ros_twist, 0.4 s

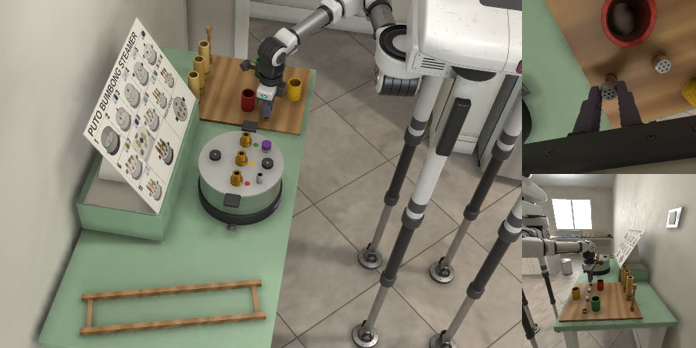R 570 -95 58, 0 0 -100, -16 -99 0, 21. Base. Camera 437 1314 1481, 6 -63 -77, -99 -16 5

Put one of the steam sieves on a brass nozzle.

twist: {linear: {x: 0.014, y: 0.134, z: 0.165}, angular: {x: 0.00, y: -0.01, z: 0.14}}
gripper: {position: 0.001}
cmd_vel: {linear: {x: 0.000, y: 0.000}, angular: {z: 0.000}}
